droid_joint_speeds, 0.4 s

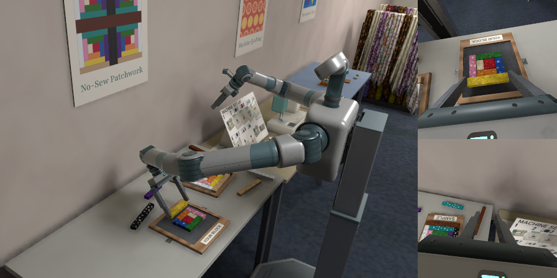R joints 77 43 -60 114 -123 97 60, 695 -238 313, 57 0 -82, -1 -100 0, 45. L joints 78 39 -98 68 -76 106 -154, 550 364 64, -62 3 -79, 6 100 0, 124. Torso joints 745. Base. Camera -167 1520 1106, 40 -79 -46, -87 -48 7

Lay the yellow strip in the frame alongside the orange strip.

[0.00, 0.00, 0.00, 0.00, 0.00, 0.00, 0.00, 0.65, -0.07, -0.04, -0.01, -0.07, -0.03, -0.05, -0.04, 0.08, 0.000, 0.000, 0.000, 0.000]
